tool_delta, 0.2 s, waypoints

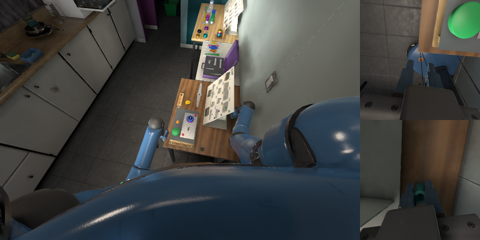R 439 876 498, -1 97 25, 100 0 7, 21. L -119 778 272, 0 100 0, 95 0 -30, 24. Base. Camera 905, 0 89 47, 100 0 0

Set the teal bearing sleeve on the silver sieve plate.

R500500496500500500479 L500500500 B500500500
